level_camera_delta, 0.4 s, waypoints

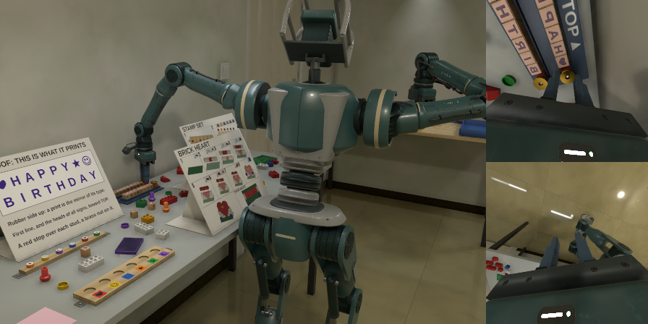R 631 288 1623, 0 100 1, 6 1 -100, 31. L -395 591 1837, -1 100 0, -54 -1 84, 27. Base. Camera 633, 1 27 96, 100 -2 0

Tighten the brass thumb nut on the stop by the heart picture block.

R500500500 L501500498499510500515 B500500500
